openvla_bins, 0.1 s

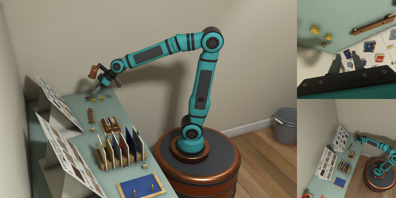R -329 -52 1772, -69 65 32, 6 49 -87, 34. Camera 960, -1 -86 -50

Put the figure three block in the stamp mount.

124 126 134 128 141 136 79
